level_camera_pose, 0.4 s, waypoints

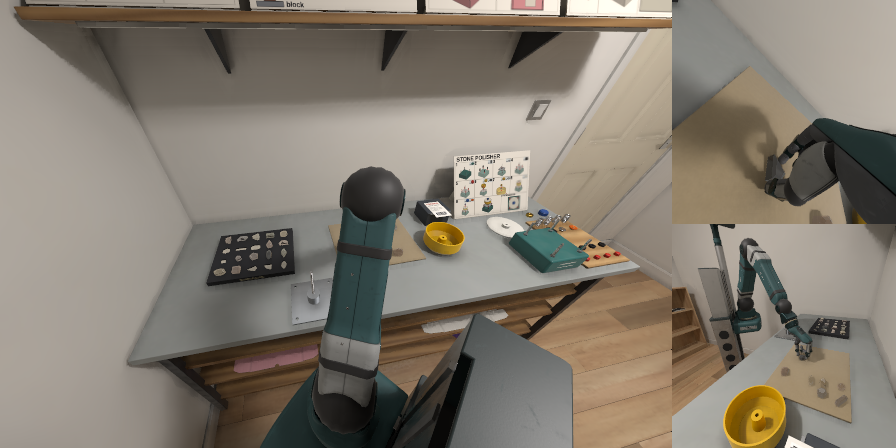R 132 653 652, 12 99 -1, 7 1 100, 16, tips 15 26 125, 16 69 126, 6 44 74. Base. Head -51 39. Camera 1443, 0 63 78, 100 0 0
R533663413512599499507501600016t500500500i500500500m500500500 B500500500 E500500

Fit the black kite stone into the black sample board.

R533664413512599499507500600014t500504500i500495500
